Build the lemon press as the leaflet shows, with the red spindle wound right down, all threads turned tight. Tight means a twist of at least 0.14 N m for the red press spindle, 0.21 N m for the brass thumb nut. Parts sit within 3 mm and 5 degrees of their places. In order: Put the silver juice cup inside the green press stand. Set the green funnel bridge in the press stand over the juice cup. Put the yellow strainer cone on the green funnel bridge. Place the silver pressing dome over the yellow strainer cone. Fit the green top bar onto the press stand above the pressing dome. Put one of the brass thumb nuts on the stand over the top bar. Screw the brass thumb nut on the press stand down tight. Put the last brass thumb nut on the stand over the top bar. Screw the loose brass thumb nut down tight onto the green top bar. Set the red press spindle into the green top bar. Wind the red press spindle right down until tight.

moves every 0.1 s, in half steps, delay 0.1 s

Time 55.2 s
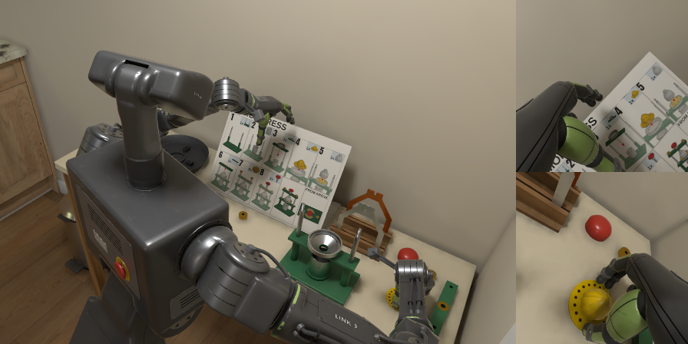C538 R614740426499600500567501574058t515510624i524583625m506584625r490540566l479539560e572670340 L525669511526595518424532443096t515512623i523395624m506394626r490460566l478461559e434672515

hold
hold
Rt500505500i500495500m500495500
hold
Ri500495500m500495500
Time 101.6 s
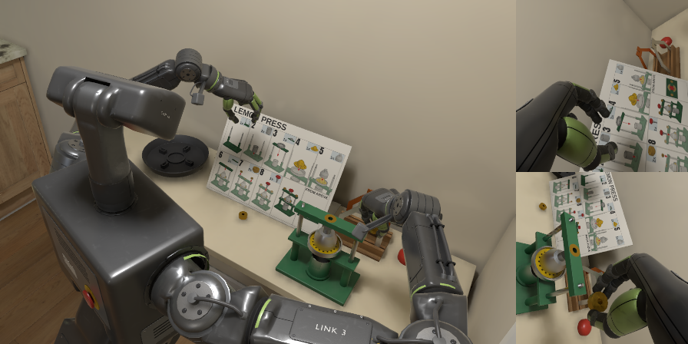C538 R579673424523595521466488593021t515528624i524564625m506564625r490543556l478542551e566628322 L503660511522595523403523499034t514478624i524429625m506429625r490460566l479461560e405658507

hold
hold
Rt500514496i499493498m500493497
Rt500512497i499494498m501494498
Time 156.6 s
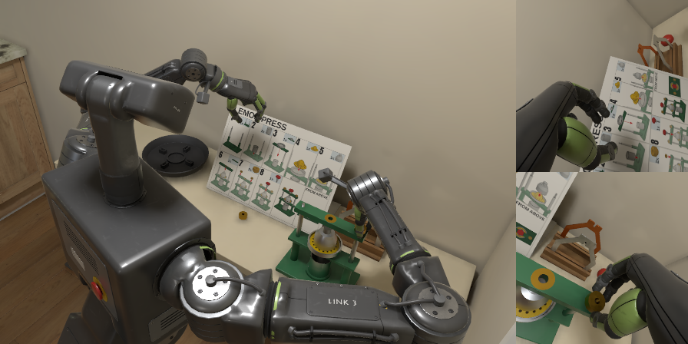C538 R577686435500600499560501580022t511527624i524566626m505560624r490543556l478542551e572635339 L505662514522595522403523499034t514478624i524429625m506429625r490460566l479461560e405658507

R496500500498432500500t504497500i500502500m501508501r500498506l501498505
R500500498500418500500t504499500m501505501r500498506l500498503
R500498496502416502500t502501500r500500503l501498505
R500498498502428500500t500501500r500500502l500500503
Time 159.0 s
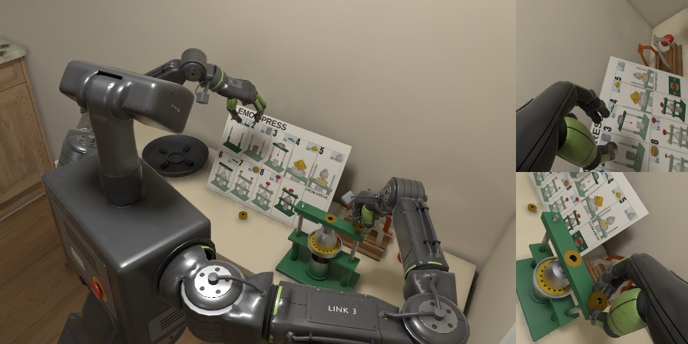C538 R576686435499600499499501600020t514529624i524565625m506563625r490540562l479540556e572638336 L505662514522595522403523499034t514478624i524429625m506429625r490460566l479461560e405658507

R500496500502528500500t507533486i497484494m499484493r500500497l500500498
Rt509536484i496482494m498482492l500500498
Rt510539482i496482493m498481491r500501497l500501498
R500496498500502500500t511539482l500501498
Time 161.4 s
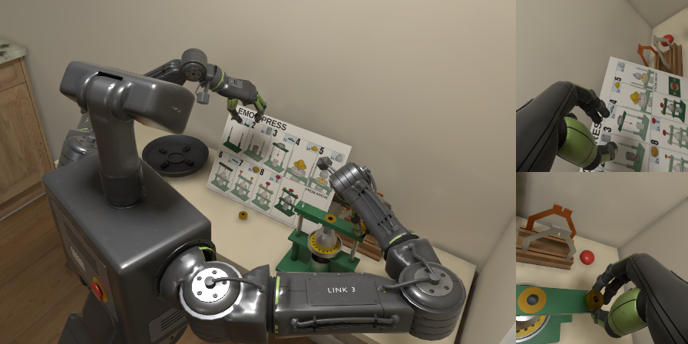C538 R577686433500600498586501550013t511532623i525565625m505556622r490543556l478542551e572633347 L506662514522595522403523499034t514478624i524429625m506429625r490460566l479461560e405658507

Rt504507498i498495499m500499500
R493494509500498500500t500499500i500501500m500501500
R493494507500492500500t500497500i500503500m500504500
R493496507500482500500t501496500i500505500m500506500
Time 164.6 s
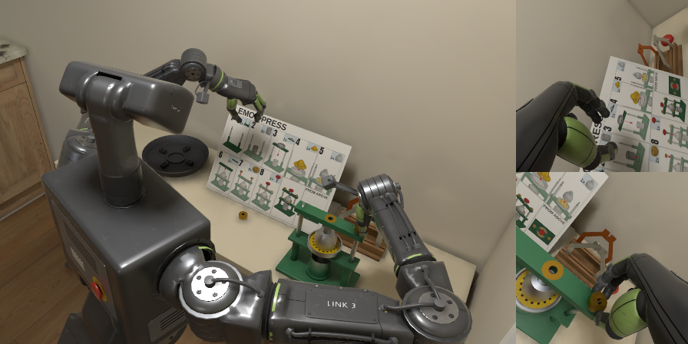C538 R576686435500600499543501590018t508530623i524564625m507563624r490542557l479541552e571635337 L505662514522595522403523499034t514478624i524429625m506429625r490460566l479461560e405658507

hold
Rt516536482i498480492m499490494r500501499
R492494501500512500500
R490494501500530500500e500484514
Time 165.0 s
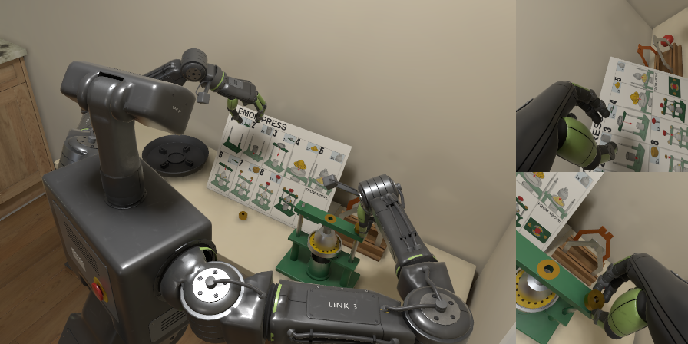C538 R578686434500600499546501589015t512531623i524565625m506558622r490543556l478542551e571635337 L506662514522595522403523499034t514478624i524429625m506429625r490460566l479461560e406658507

R490494503500530500500t514535483i496478492m500493497e502488518
Ri495477491m500497500e501492512
R489494505500504500500
Rt516533483i495476490
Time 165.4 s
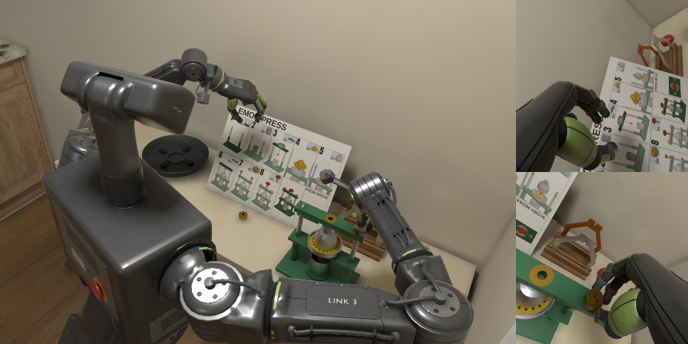C538 R578686434500600499559501581012t511533622i524566625m505555621r490543556l478542551e571633338 L506662514522595522403522499034t514478624i524429625m506429625r490460566l479461560e405658507

R489494509t516530485i497476491m500499500
Rt513525489i498478492m500501500
Rt506512496i499490497m500501500
Rt499500500i499501500
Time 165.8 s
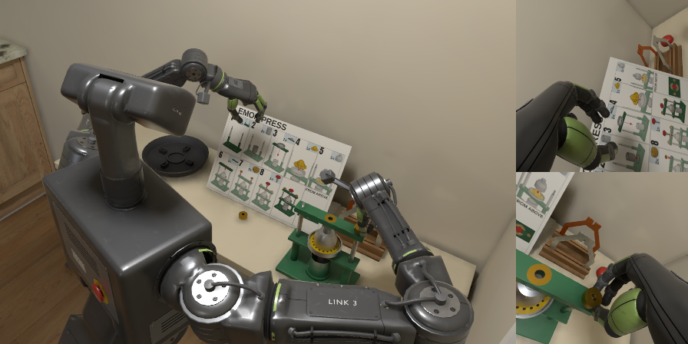C538 R578686433500600498560501580010t512535622i524566625m505554620r490543556l478542551e571632339 L506662514522595522403522499034t514478624i524429625m506429625r490460566l479461560e406658507

hold
hold
Rt503503499
Rt504502500i501501500m501505503r500499502l500499502
Rt506503500i501498499m501506504r500498510l501497508
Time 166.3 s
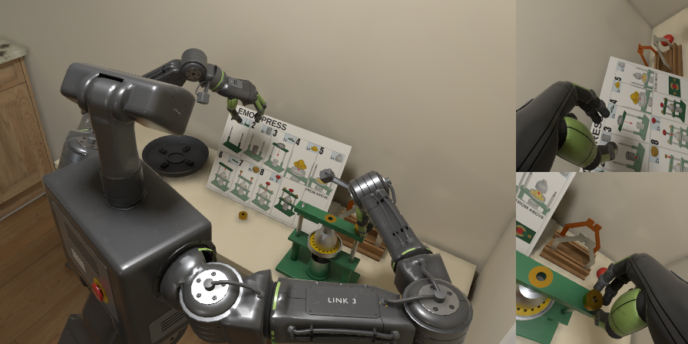C538 R578686434500600498560501580014t509532623i523567625m505554620r490543556l478542551e571632339 L506662514522595522403523499034t514478624i524429625m506429625r490460566l479461560e406658507

R489488505t506509499i500495499m501504503r500498507l501498506
R489480505t507515496i499492498m500498499r500500502l501500501
R489472505t507515496i499494499m500495498r500500497
R489468505t507512497i499495499m500496498
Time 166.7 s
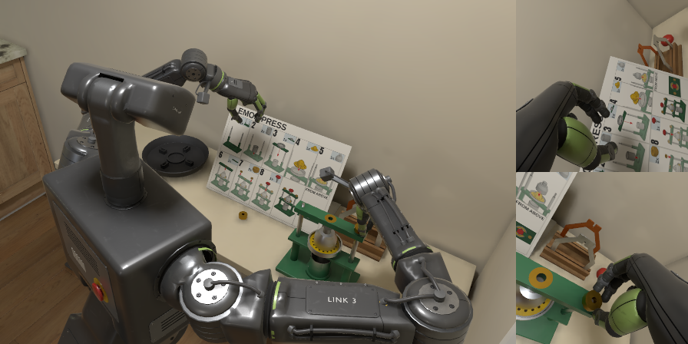C538 R577684434500600498560501580014t510533623i523566625m506558623r490541562l479540556e571632339 L506662514522595522403522499034t514478624i524429625m506429625r490460566l479461560e406658507

R490478503t504505499m500499500r500500497l500500498
Rt500488504i501501502m500508503r500500502l500499502
Rm500508503r500500503
Ri501501501
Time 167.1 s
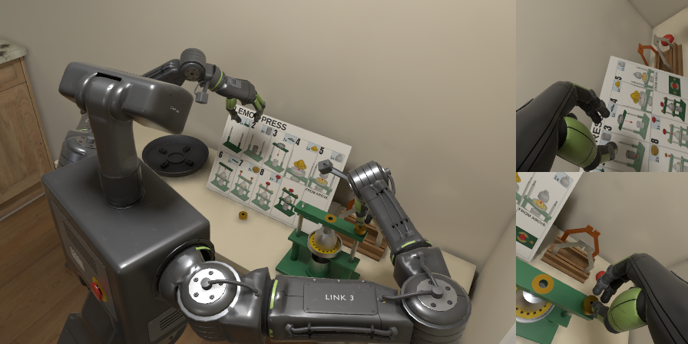C538 R576680435500600499559501580010t515537623i523563625m506560625r490540561l479539555e571631339 L505662514522595522403523499034t514478624i524429625m506429625r490460566l479461560e405658507

Rr500500502l500500502
Rr500500502
Rr500500502l500500502
Rr500500502
Rr500500502
R498492498l501500501
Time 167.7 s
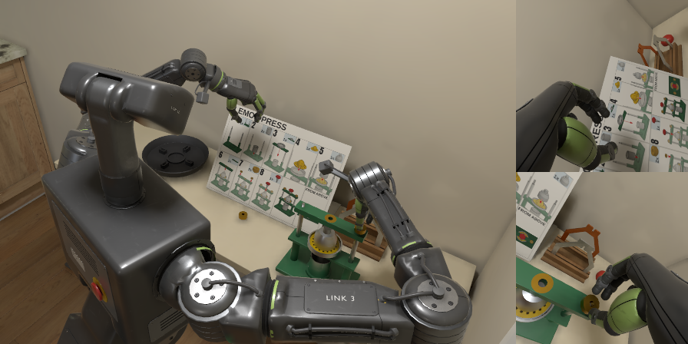C538 R576680435500600499559501580018t515530625i524563626m506563625r490540565l478539559e571631339 L505662514522595522403523499034t514478624i524429625m506429625r490460566l479461560e406658507

R498486498
R498480498
R498480498
R498486498
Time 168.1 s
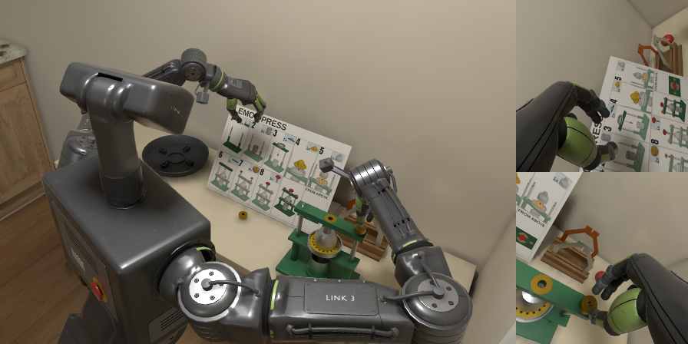C538 R576678435500600499559501581018t515530625i524563626m506563625r490540566l479539560e571630339 L505662514522595522403523499034t514478624i524429625m506429625r490460566l479461560e406658507

hold
R500496498
hold
hold
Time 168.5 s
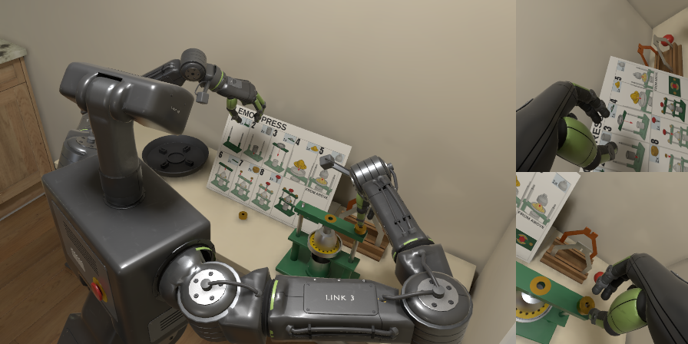C538 R576677435500600499559501581018t515530625i524563626m506563625r490540566l479539560e571629339 L505662514522595522403523499034t514478624i524429625m506429625r490460566l479461560e406658507

hold
hold
R498498500
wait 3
Rt500492500i500509500m500509500
R498500498500498500500
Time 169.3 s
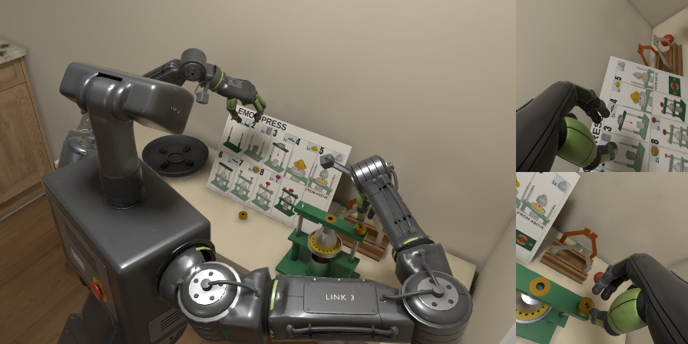C538 R576677435500600499559501580019t515530625i524563626m506564625r490540566l479539560e571629339 L505662514522595522403523499034t514478624i524429625m506429625r490460566l479461560e406658507

R498500498500492500500
R498500498500482500500m500502500
R498506498500456500500
R498512500502430500500
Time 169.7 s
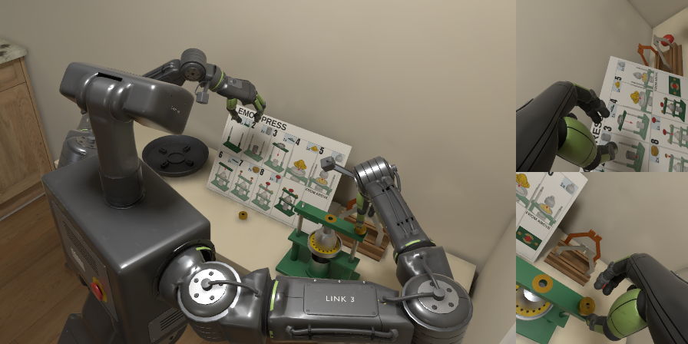C538 R576677435500600498550502586034t514522625i524572626m506572625r490540566l479539560e571630339 L505662514522595522403523499034t514478624i524429625m506429625r490460566l479461560e406658507

R500514500502418500500
R502512500502414500500
R500508500502432500500
R498502500502466500500
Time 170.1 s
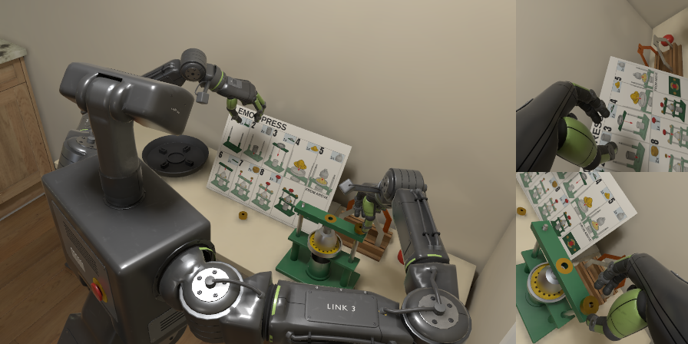C538 R576680436499600499494501600035t514522625i524572626m506572625r490540566l479539560e571636337 L505662514522595522403523499034t514478624i524429625m506429625r490460566l479461560e406658507

hold
hold
hold
R498506496
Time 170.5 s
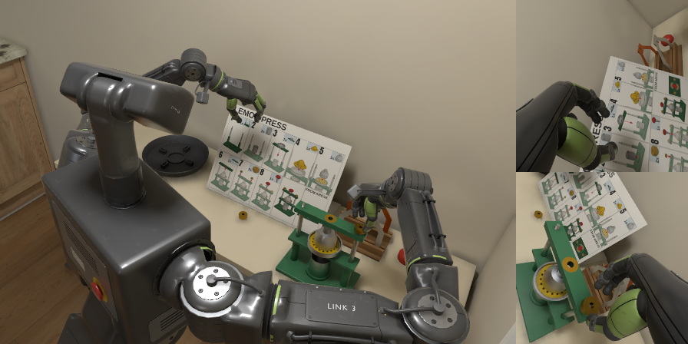C538 R576680436499600500486500599035t514522625i524572626m506572625r490540566l479539560e572637338 L505662514522595522403523499034t514478624i524429625m506429625r490460566l479461560e406658507

R501516494
R501524494
R500524496
R498516498
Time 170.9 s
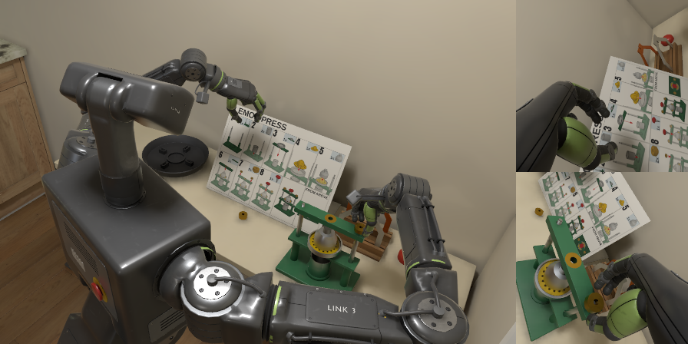C538 R576684435499600500486500599035t514522625i524572626m506572625r490540566l479539560e572639337 L505662514522595522403523499034t514478624i524429625m506429625r490460566l479461560e406658507

hold
hold
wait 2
Rt501507500i500487500m500488500
hold
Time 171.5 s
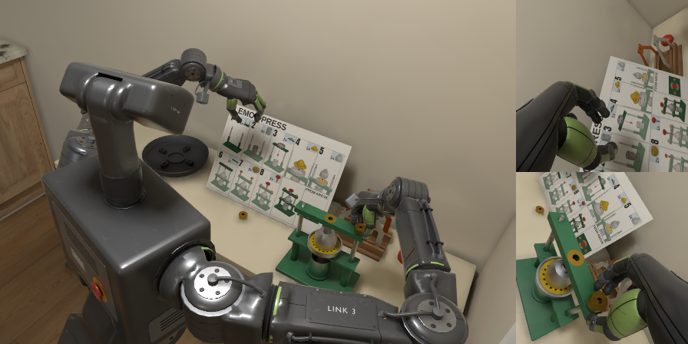C538 R576686435499600500486500599034t514522625i524572626m506572625r490540566l479539560e572639337 L505662514522595522403523499034t514478624i524429625m506429625r490460566l479461560e406658507

Rt500507500i500493500m500492500
Rt500503499i499496499m500499499
Rt502518494i498490496m500493496r500500498l500500499
Rt503531488i497483494m499486493r500500497l500500497
Rt505539482i496478491m499481491
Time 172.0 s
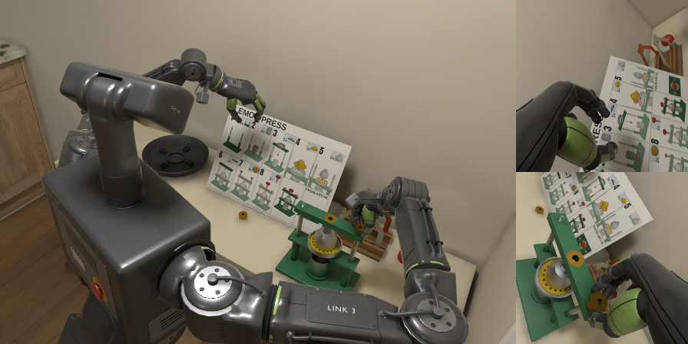C538 R576686435499600500486500599022t515527625i524564626m506564626r490540566l479539559e572639337 L505662514522595522403523499034t514478624i524429625m506429625r490460566l479461560e406658507

Ri496477491m499481491r500500497l501500497
R498496498500518500500t506538482m500481491r500500497
R498494498500552500500l501501498
R498494498500570498500t506537483r500500497l500500498
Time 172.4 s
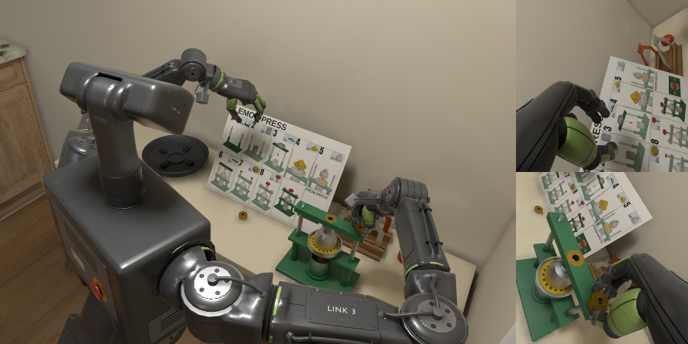C538 R576686435499600500491500600019t514529624i525563626m505563625r490540562l479539556e572639337 L505662514522595522403523499034t514478624i524429625m506429625r490460566l479461560e406658507

R498494498500548498500t508534485i495480492m499481491l500500498
R498494498500518500500t510531487i495481493m499484492r500500497l500500498
R498494498500504500500t512529489i495483494m499485493l500501498
Rt512527490i495484494m499486494r499501498
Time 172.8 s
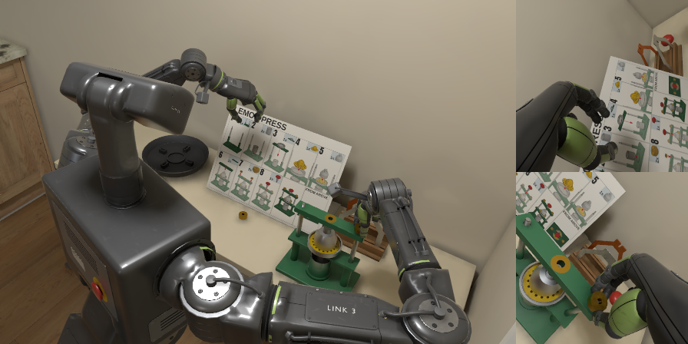C538 R576686435500600500524500597018t509530624i526563626m507563625r491540559l479540553e571637335 L505662514522595522403523499034t514478624i524429625m506429625r490460566l479461560e406658507

Rt513526490l500501499
R498494498500504500500t513525491i497484494m499487494l500501499
R498494496500520500500r500501499
R498492496500536500500t513525491l500501499
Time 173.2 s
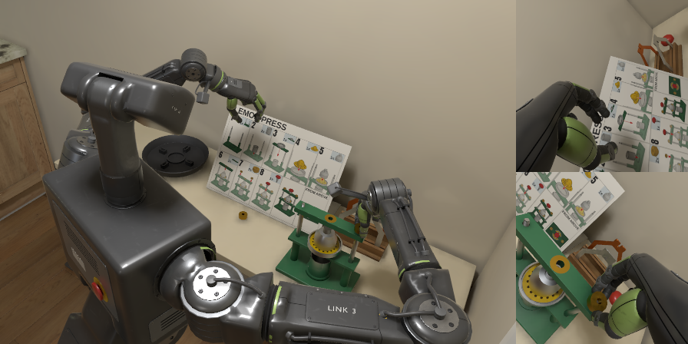C538 R576686435500600500525500597019t510529624i525563626m507563625r490541557l479541552e571637335 L505662514522595522403523499034t514478624i524429625m506429625r490460566l479461560e406658507

R496492498500530500500
Rt514526491i495483494r500502499
Rt516526490
hold
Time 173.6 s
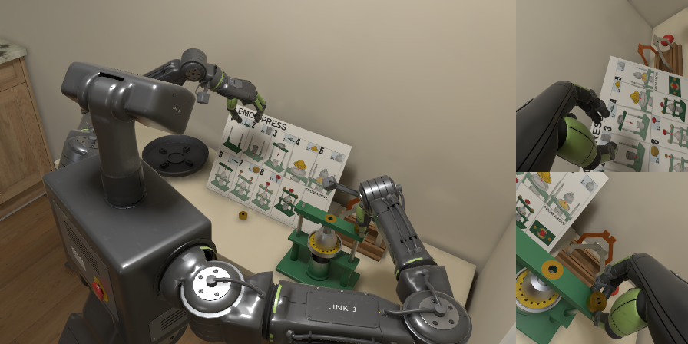C538 R576686435500600500541500591018t509530624i526563626m507563625r490542556l478542551e571636336 L505662514522595522403523499034t514478624i524429625m506429625r490460566l479461560e405658507

R496494498500504500500e500488504
R496494498498518500500t517527489e501486510
R498494498498532500500
R500494498500524500500t510529489i495481493m499484493
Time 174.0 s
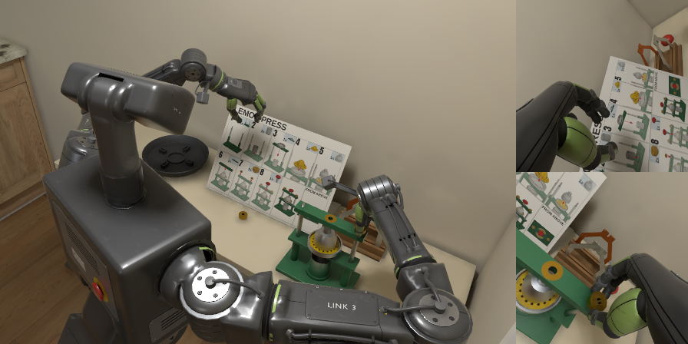C538 R576686435500600500545501589020t516529624i526563626m507564626r490543556l478542551e571635337 L505662514522595522403523499034t514478624i524429625m506429625r490460566l479461560e405658507

R500494496500510498500t507530488m498482492
Rt501530487i496481492m498481491
Rt493522491i497483493
R503496488500502500500t490513495i498487495m501486494
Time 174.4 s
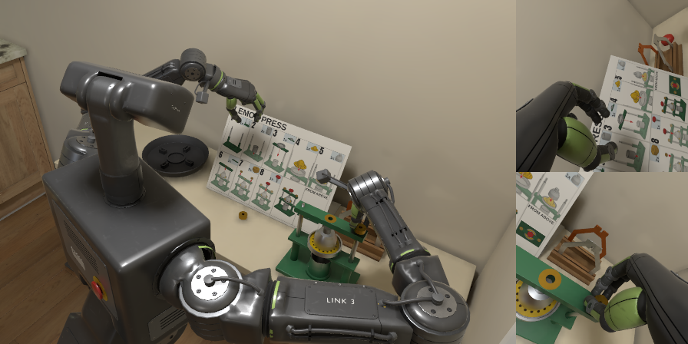C538 R575685436500600500554500584000t530546618i523557624m504561625r490543556l478542551e571634338 L505662515522595521403523499034t514478624i524429625m506429625r490460566l479461560e405658507

Rt493506499i498490497m501490496
Rt492502500i499493498m501492497r500499501l500499501
Rt490491504i500500499m501498499r500498504l501498503
Rt489482507i500506501m501503501r500498508l500499505
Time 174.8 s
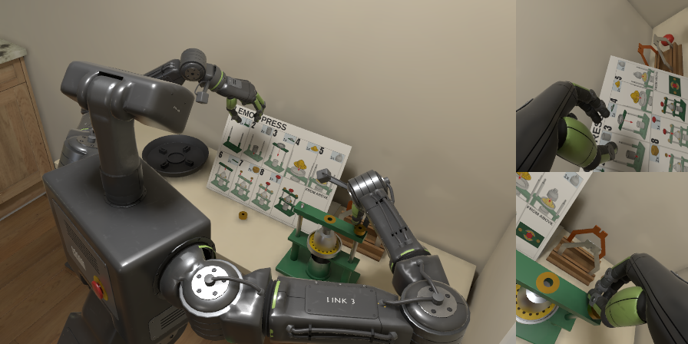C538 R575685436500600500555500584000t529550618i523555625m505558624r490543556l478542551e571634338 L505662515522595522403523499034t514478624i524429625m506429625r490460566l479461560e405658507

R503498488t488480507i500506501m501505501r500499505l501498507
Rt486476508
Rt484475506r500500502l501499504
Rt482473506
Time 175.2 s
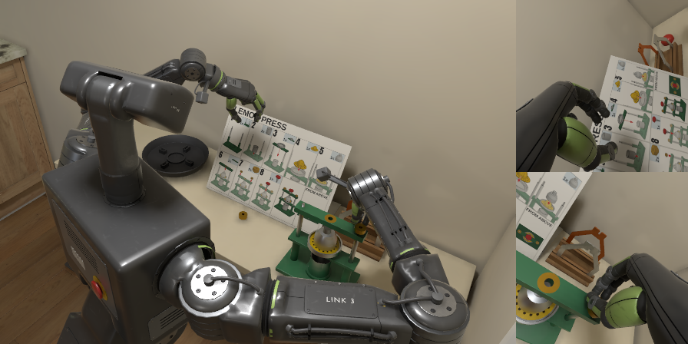C538 R575684437500600501555499584001t529546620i523561625m506563626r490541562l479539558e571634338 L505662515522595522403523499034t514478624i524429625m506429625r490460566l479461560e405658507

Rt480471505r500500502l500500501
Rt478471504r500500502
Rt476471503m500499500
Rt474472501r500499501
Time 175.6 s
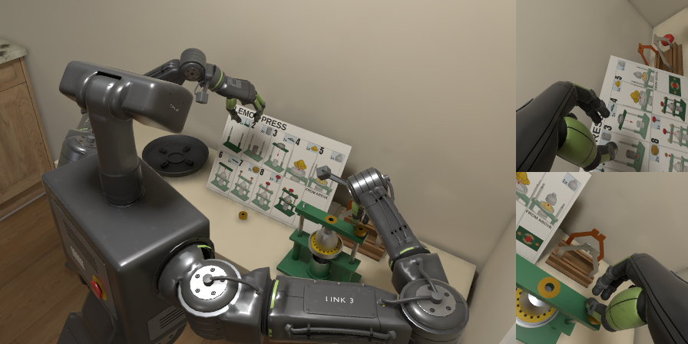C538 R575683437500600501555499583009t524538623i523562625m506563626r490541565l479539560e571634338 L505662515522595522403523499034t514478624i524429625m506429625r490460566l479461560e406658507

Rt493498499
Rt509514500
R496492500t513517500
R496482498t510513500m500498499
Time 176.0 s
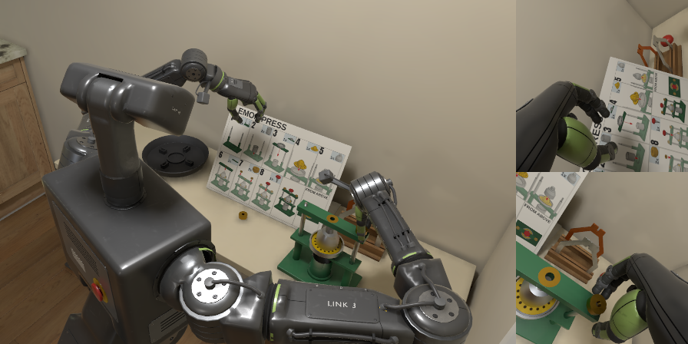C538 R577685435500600500555500583030t505518625i524563626m506564626r490540566l479539560e571634338 L506662514522595522403523499034t514478624i524429625m506429625r490460566l479461560e406658507

R496474498t505507499m500497498
R498474498t504507499
R498484498m500499500
Rt500501500m500501501
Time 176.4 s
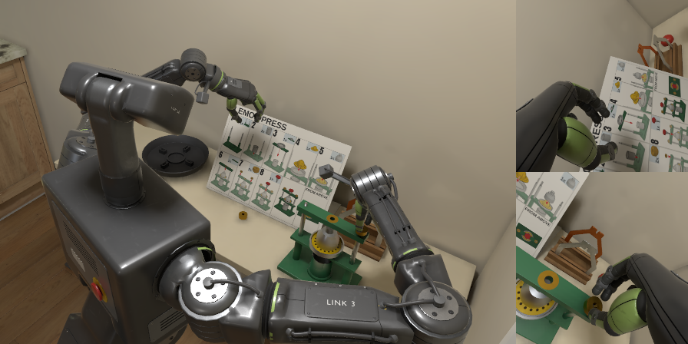C538 R576681435500600500555500584016t515531624i523562626m506561624r490540566l479539560e571633338 L505662514522595522403523499034t514478624i524429625m506429625r490460566l479461560e406658507

hold
Rt500499500
Rt500496500i500503500m500504500
Rt500486500i500514500m500514500
hold
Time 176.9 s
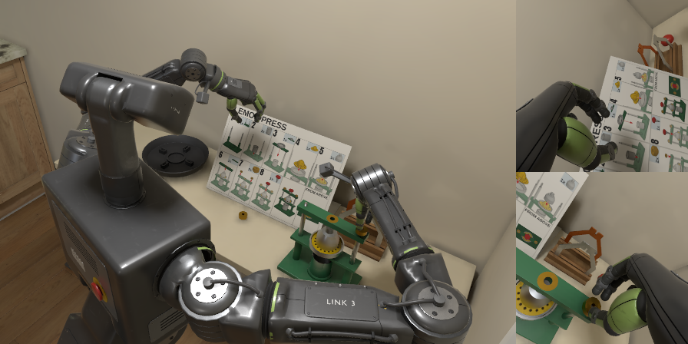C538 R576680435500600500555500584017t515531624i523563626m506563625r490540566l479539560e571633338 L505662514522595522403523499034t514478624i524429625m506429625r490460566l479461560e406658507

Ri500509500
hold
hold
hold
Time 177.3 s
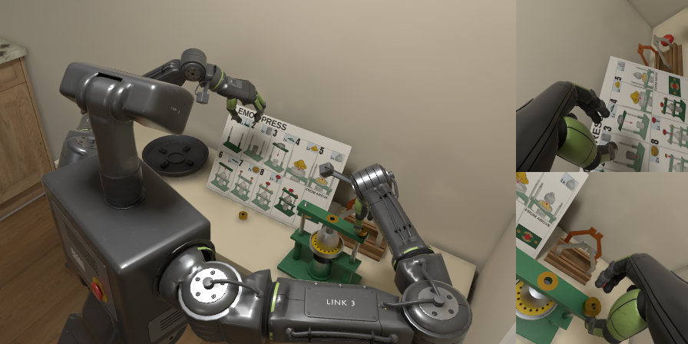C538 R576680435500600499555500584043t515518624i523575626m506576625r490540566l479539560e571633338 L505662514522595522403523499034t514478624i524429625m506429625r490460566l479461560e406658507

hold
R498496498
R498480500
R496460502
R476458517509496493500
R451470536518492486500
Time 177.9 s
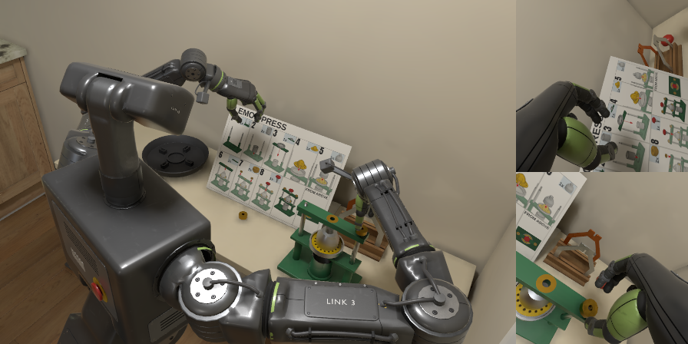C538 R576677435500600500555500584043t515518624i523575626m506576625r490540566l479539560e571631338 L505662514522595522403523499034t514478624i524429625m506429625r490460566l479461560e406658507

R431486552522488483500e502492534
R422498561522486484500e504500549
R420504565522486488500e505510559
R420508565519486492500e502512569
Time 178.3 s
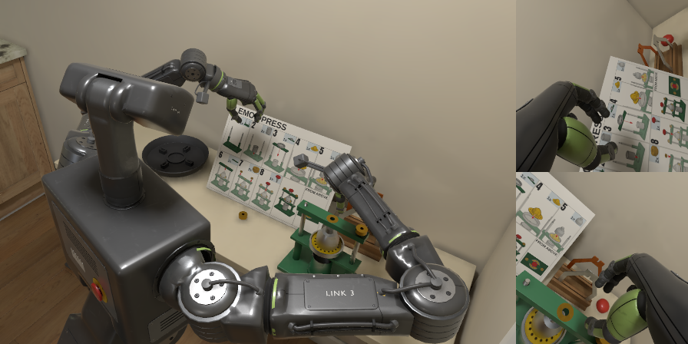C538 R564673446511598514547483586043t515518624i523575626m506576625r490540566l479539560e572630345 L505662514522595522403523499034t514478624i524429625m506429625r490460566l479461560e406658507

R422508565515486494500e499514574
R422508565512486497500e495512578
R422506565510488499500e488508583
R422508567506486501500e484510585
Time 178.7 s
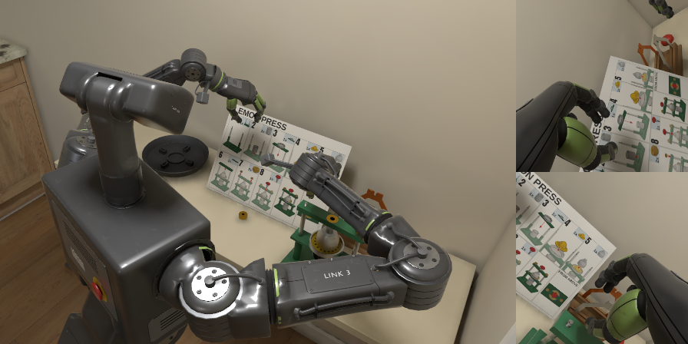C538 R547675461513596526537471588043t515518624i523575626m506576625r490540566l479539560e571633361 L505662514522595522403523499034t514478624i524429625m506429625r490460566l479461560e406658507

R422508567504486502500e478512586
R424506565504486502500e474508580
R424508565506486503500e466512583
R424508565506486501500e464516578
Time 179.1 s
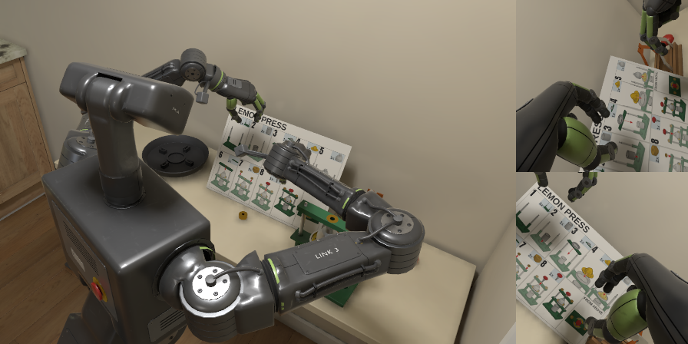C538 R530677477509595531528468590043t515518624i523575626m506576625r490540566l479539560e567634379 L505662515522595522403523499034t514478624i524429625m506429625r490460566l479461560e406658507

R426518564504488500500e463520572
R428528562504488500500e457526571
R437550553504486500500e461542560
R449566542504486498500e467550544 Le502498500
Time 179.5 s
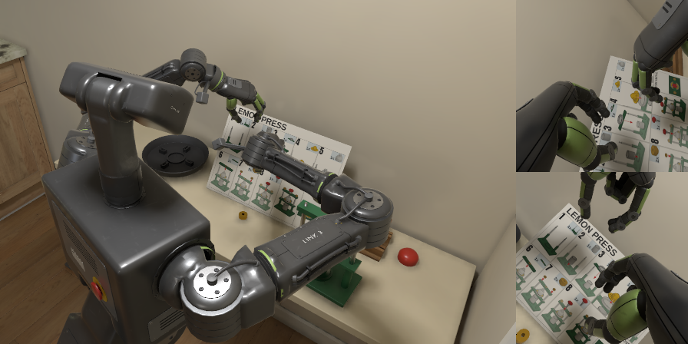C538 R514681492505594534520466592043t515518624i523575626m506576625r490540566l479539560e558638395 L505662514522595522403523499034t514478624i524429625m506429625r490460566l479461560e406658507

R466586528500488498500e474554531
R480594516494488497500
R491600505488488499500
R498600502484488498500e482534514
